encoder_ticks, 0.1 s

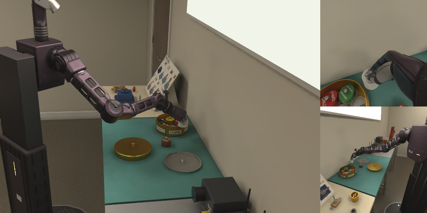R joints 7 51 0 83 15 -49 102, 524 -522 131, 67 12 -73, 18 -98 0, 3, tips 13 27 105, 14 48 106, 6 37 57, -8 35 51, -17 34 46. Torso joints 820. Base. Camera -813 -1424 883, 72 57 -40, 64 -77 5
2126,2628,2048,2996,2223,1490,3209,3,13,27,105,14,48,106,6,37,57,-8,35,51,-17,34,46,820,0,0,2048

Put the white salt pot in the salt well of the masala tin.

2170,2611,1994,3026,2235,1473,3180,1,14,33,103,15,42,104,6,37,58,-8,35,51,-17,34,46,821,0,0,2048
